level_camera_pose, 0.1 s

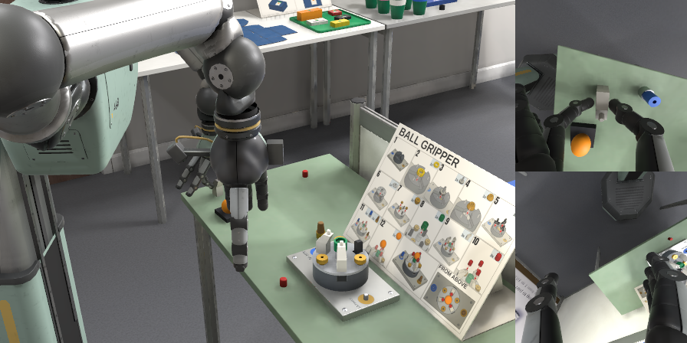R -41 501 794, 0 100 0, 5 0 100, 126, tips 0 -75 145, 23 74 147, 0 74 147, -23 74 147. L -147 853 1592, -1 100 0, 81 1 58, 21, tips 0 20 145, 23 -103 129, 0 -18 146, -23 -99 132. Base. Camera 897, -2 46 89, 100 4 0
R490625448500600500505500600126t500500500i500500500m500500500r500500500 L463713648499600500581501558021t500500500i500500500m500500500r500500500 B500500500

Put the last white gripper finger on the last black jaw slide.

L463713648499600500581501558001t500494500m500506500r500497497
